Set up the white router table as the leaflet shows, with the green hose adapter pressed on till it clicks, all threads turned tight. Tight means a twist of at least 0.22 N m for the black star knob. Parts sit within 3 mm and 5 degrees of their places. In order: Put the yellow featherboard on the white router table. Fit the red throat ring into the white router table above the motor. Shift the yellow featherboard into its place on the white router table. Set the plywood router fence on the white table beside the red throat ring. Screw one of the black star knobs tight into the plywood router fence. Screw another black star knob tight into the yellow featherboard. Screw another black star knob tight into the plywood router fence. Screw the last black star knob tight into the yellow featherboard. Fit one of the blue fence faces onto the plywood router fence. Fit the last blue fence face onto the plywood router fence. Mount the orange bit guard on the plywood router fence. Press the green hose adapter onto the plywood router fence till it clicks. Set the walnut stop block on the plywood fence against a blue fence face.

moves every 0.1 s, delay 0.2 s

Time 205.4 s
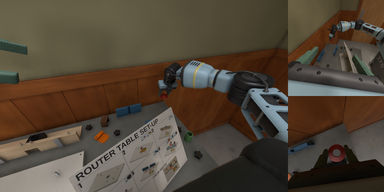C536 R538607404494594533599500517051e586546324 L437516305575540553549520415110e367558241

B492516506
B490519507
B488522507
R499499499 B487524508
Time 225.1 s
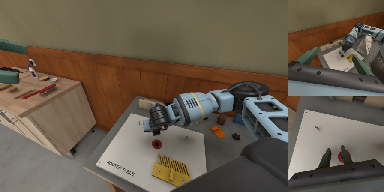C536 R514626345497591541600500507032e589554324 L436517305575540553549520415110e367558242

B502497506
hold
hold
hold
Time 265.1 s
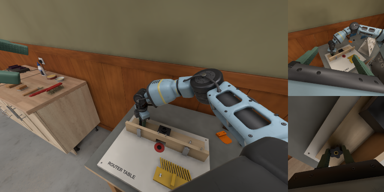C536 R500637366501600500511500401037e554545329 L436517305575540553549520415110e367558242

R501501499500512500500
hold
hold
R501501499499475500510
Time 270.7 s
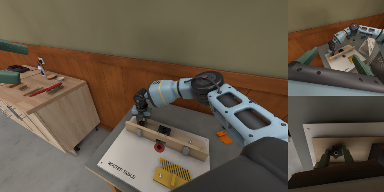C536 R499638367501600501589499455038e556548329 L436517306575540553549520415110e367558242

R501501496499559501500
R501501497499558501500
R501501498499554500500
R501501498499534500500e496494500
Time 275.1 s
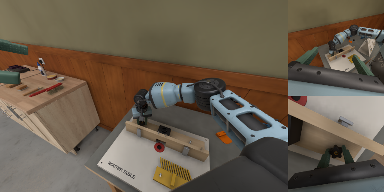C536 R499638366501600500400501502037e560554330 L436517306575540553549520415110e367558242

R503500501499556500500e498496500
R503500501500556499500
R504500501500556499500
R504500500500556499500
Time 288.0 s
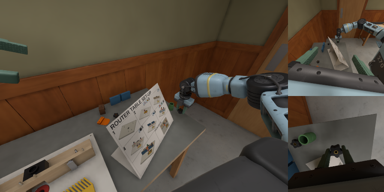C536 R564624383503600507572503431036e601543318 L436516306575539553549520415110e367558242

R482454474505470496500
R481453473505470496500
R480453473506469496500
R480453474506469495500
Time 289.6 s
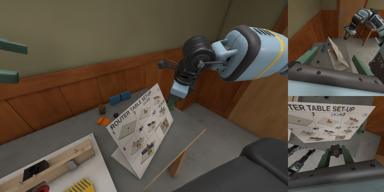C536 R527569336489595530530475592036e608519306 L437516305575540553549520415110e367558242

R479500476503465492500e486491506
R478502476503466492500
R479499479504468493500
R487501487502480495500
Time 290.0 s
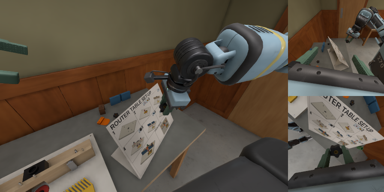C536 R518569326485595528477469592036e602515309 L437516305575540553549520415110e367558242

R496500496500493499500
hold
hold
R490501491502486497500
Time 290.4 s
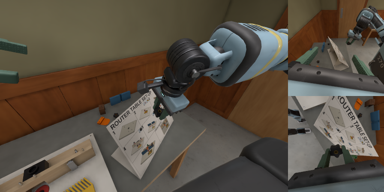C536 R514569322484595526459469586036e599515310 L437516305575540553549520415110e367558242

R480501483504471494500e480492506
R476500480505466493500e478491507
R476500481505466493500e476492507
R477501482505466494500e477496508
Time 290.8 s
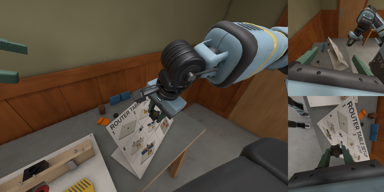C536 R507569317482595525430469565036e593512313 L437516305575540553549520415110e367558242

R476500483505465494500e476495507
R475503483505465494500e475497508
R474504483505465494500e473499508
R474508483504466494500e472502509
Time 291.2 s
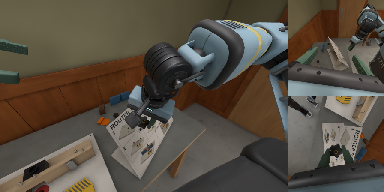C536 R496570309479595522405474518036e581510316 L437516305575540553549520415110e367558242

R474511482504465494500e470504509
R473516482503465494500e465508509
R471521481503465494500e461510508
R469529481502465494500e458515508
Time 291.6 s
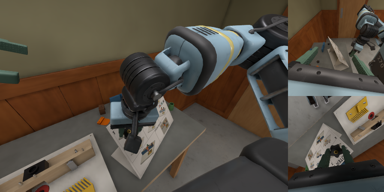C536 R484575302478596516407484466036e567512320 L437516305575540553549520415110e367558242

R469535482502465494500e456520507
R470540482501465493500e454525506
R470541483501466493500e454526502
R470541483501465493500e454527498
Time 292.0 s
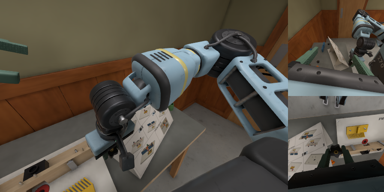C536 R471590294482598507437494423036e547520323 L436517306575540553549520415110e367558242

R471540483501465493500e454528494
R471541483501466493500e455529491
R470542484501465493500e455530486
R471541485501467494500e458529483
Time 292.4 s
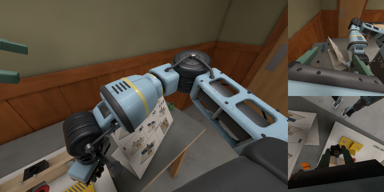C536 R457608287491600501484499401036e527533321 L436517305575540553549520415110e367558242

R474537486501472495500
R483530491501482497500
R493521497501492499500
R499511500
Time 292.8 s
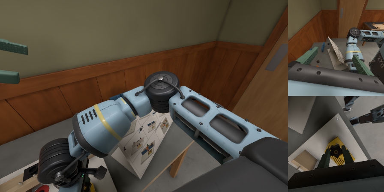C536 R447624281500600500524500403036e511545314 L437516305575540553549520415110e367558242

hold
hold
hold
R498504500
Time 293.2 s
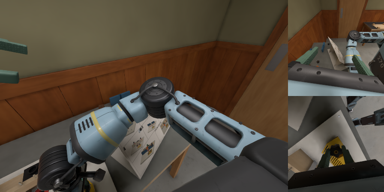C536 R446627281500600500526500403036e510546314 L437516305575540553549520415110e367558242

R497508501
R498508500
R499506500
R500504500
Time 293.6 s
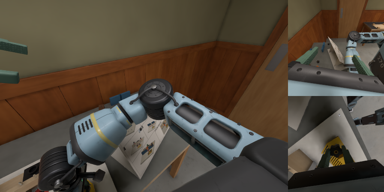C536 R446630281500600500526500403036e509548313 L436516305575540553549520415110e367558242

R500503500
R500502500
hold
hold
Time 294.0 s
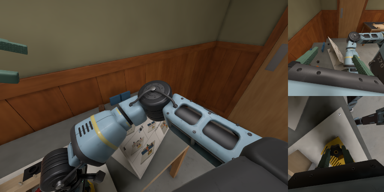C536 R446631281500600500526500403036e509549313 L436516305575540553549520415110e367558242

R500500500
R500501500
R500502500
R500503499499500500500
R500504499
R500505500
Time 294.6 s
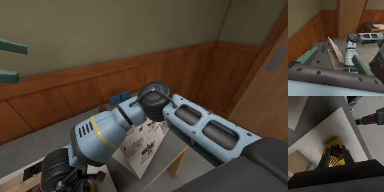C536 R446632281500600500526500403036e509550313 L436516305575540553549520415110e367558242

R500506500
R500506500
R500505500
R500505500
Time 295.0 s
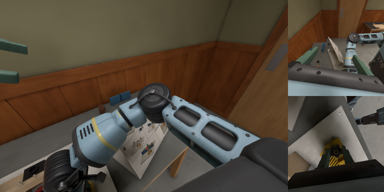C536 R446635281500600499526499403036e509551313 L436516305575540553549520415110e367558242

R499505500
hold
R499500500500500500500
hold
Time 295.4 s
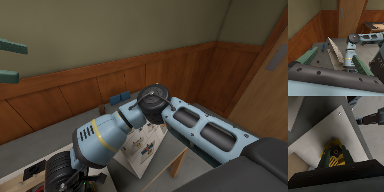C536 R445636281500600500526500403036e508552313 L436516305575540553549520415110e367558242

hold
hold
hold
hold
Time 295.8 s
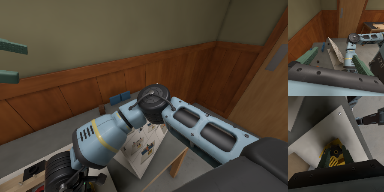C536 R446636281500600500526500403036e509552313 L436516305575540553549520415110e367558242

R499500500500504500508
R499500500500524500500
R499500500500546500500
R499500500500557500500
R499500500499559500500
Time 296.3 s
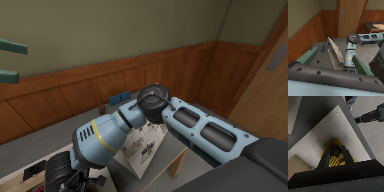C536 R446636281500600500502500400036e509552312 L436516305575540553549520415110e367558242

R499500500499559500500
R499500500499559499500
R500500500499559500500
R500500500500559500500e499498499
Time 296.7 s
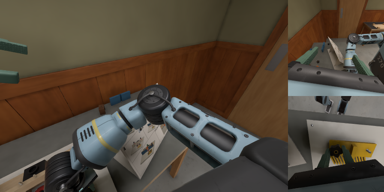C536 R446636281500600500424500435036e509553313 L436516305575540553549520415110e367558242

R500500501500558500500
R500500501500559500500
R500500501500559499500
R500500501499558499500
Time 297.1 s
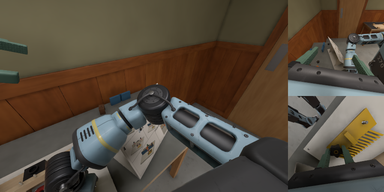C536 R446636281500600500402500518036e509552313 L436516306575539553549520415110e367558242

R500500500499559500500
R500500500500559499500e499497499
R501500500500559499500
R501500500499558499500
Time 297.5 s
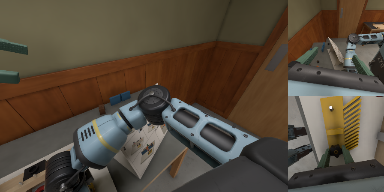C536 R445636281500600500451500587036e509552313 L436516306575540553549520415110e367558242

R501500500499558499500 L500500500
R501500500499558499500
R501500500499558499500
R501500500500559499500
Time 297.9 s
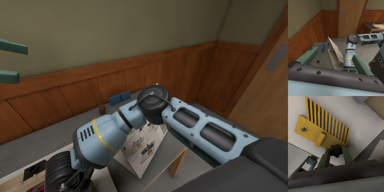C536 R446636281500600500536500593036e509553313 L436516306575540553549520415110e367558242

R500500500500559499500
R500500499500558500500
R500500499500558499500e499498500
R500500499499558499500
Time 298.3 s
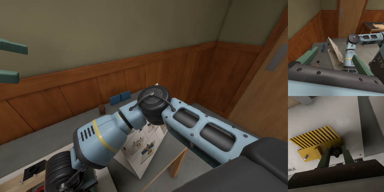C536 R446636281500600500595500531036e509553313 L436516306575540553549520415110e367558242

R500500499500559499500
R500500499500554499500
R500500499499534500500
R500500499499512500500
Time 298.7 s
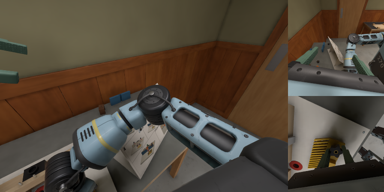C536 R446636281500600500585500447036e509553312 L436516305575540553549520415110e367558242

hold
hold
R500500500500475500510
R500500500500451500500
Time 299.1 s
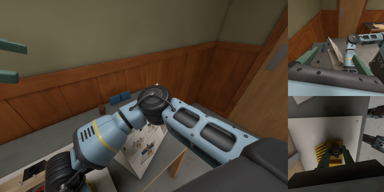C536 R446636281500600500573500431036e509553313 L437516305575540553549520415110e367558242

R500500500500442500500
R500500500500442500500e499498499
R500500500500442500500
R500500500500441500500
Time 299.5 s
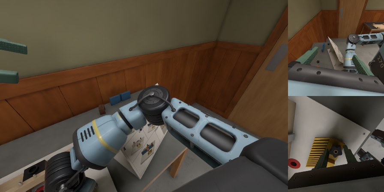C536 R446636281500600500600500494046e509553312 L437516305575540553549520415110e367558242

R500501500500441500500
R500500500500441501500
R500500500500441501500
R500500500500441500500
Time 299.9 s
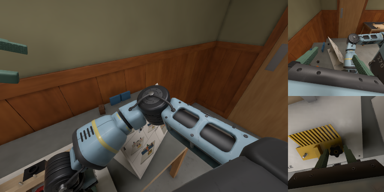C536 R446636281501600500568500573046e509553313 L436516305575540553549520415110e367558242

R500500500500441500500
R500500500500441500500e499497499
R500500500500442500500
R500500500500441500500
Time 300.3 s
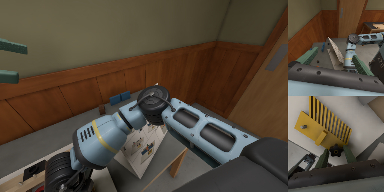C536 R446636281500600500486500599046e509552312 L436516305575540553549520415110e367558242

R500500500500441500500
R500500501500441501500
R500500500500441501500
R500500500500442500500
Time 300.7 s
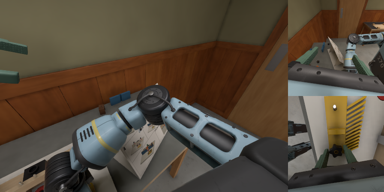C536 R446636281500600500414500551046e509553313 L436516306575540553549520415110e367558242

R500500500500441500500
R500500500500441500500
R500500500500442500500
R500500500500442500500e498497499
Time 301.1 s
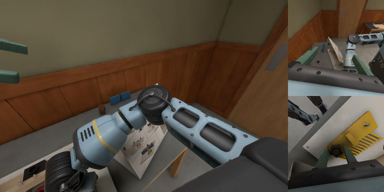C536 R446636281500600500406500465046e509553313 L436516306575540553549520415110e367558242

R500500500500441500500
R500500500500441500500
R500500500500441501500
R500500500500446501500
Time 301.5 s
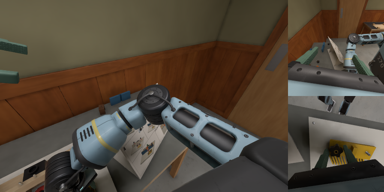C536 R446636281501600500468500405046e509552312 L436516305575540553549520415110e367558242

R500500500500466500500
hold
R500500500500498500500
hold
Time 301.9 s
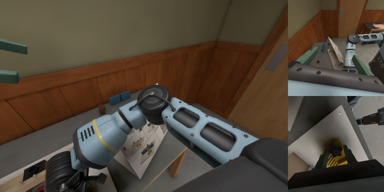C536 R446636281500600500530500405046e509553313 L436516305575540553549520415110e367558242

R500500500
R500500500500505500488
R500500500500525500500
R500500500500547500500
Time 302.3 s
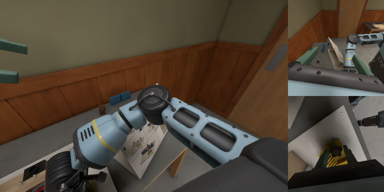C536 R446636281500600500530500405046e509553313 L436516305575540553549520415110e367558242

R500500500500557499500e499498499
R500500500500558499500
R500500500500558500497
R500500500500559500500
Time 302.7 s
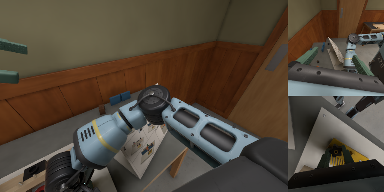C536 R446636281500600500462500407037e509552312 L436516305575540553549520415110e367558242

R500500500500559499500
R500500500500559499500
R500500500500559500500
R500500500500559500500e499497500
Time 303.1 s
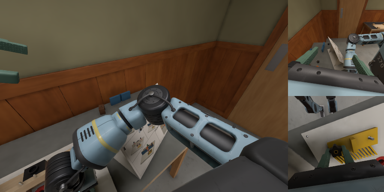C536 R446636281500600500404500470036e509553312 L436516305575540553549520415110e367558242

R500500500500559499500
R500500500500559499500
R500500500500559500500
R500500500499559500500
